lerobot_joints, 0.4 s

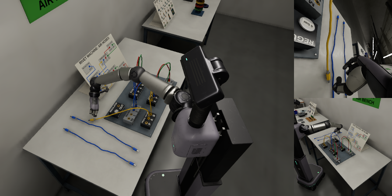R joints 103 47 29 51 0 -67 -141, 555 -333 71, 33 5 -94, -17 99 0, 15, tips 15 20 90, 14 59 91, 5 37 62, -9 34 55. Torso joints 820. Base. Camera 325 454 1118, -9 -65 -76, -100 9 4
{"j1.pos": 102.7, "j2.pos": 46.7, "j3.pos": 29.3, "j4.pos": 50.5, "j5.pos": -0.1, "j6.pos": -67.3, "j7.pos": -141.0, "grip.pos": 19, "thumb_x.pos": 14.5, "thumb_y.pos": 19.7, "thumb_z.pos": 90.3, "index_x.pos": 14.1, "index_y.pos": 58.9, "index_z.pos": 91.1, "middle_x.pos": 5.4, "middle_y.pos": 36.6, "middle_z.pos": 62.1, "ring_x.pos": -8.5, "ring_y.pos": 33.6, "ring_z.pos": 55.2, "t1.pos": 819.5, "forward.pos": 0.0, "left.pos": 0.0, "turn_left.pos": 0.0}

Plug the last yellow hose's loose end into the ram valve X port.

{"j1.pos": 107.2, "j2.pos": 53.6, "j3.pos": 30.7, "j4.pos": 65.5, "j5.pos": 1.9, "j6.pos": -45.7, "j7.pos": -141.5, "grip.pos": 19, "thumb_x.pos": 15.2, "thumb_y.pos": 19.8, "thumb_z.pos": 90.4, "index_x.pos": 14.1, "index_y.pos": 59.0, "index_z.pos": 91.1, "middle_x.pos": 5.4, "middle_y.pos": 37.0, "middle_z.pos": 61.9, "ring_x.pos": -8.3, "ring_y.pos": 34.0, "ring_z.pos": 54.8, "t1.pos": 819.5, "forward.pos": 0.0, "left.pos": 0.0, "turn_left.pos": 0.0}
